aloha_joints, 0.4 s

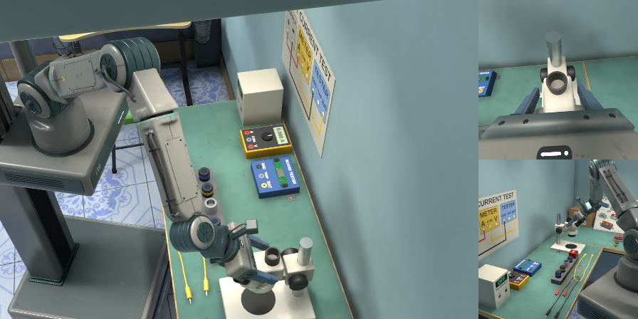R joints 22 49 -25 90 84 54 63, 651 -305 987, 66 25 -71, 35 -94 0, 76. Torso joints 584. Camera 686 -938 2056, -10 65 -75, 99 16 1
[0.387, 0.856, -0.443, 1.562, 1.473, 0.944, 1.097, 0.69, 0.584]

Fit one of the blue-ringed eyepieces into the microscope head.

[0.387, 0.823, -0.454, 1.578, 1.448, 0.957, 1.114, 0.69, 0.584]
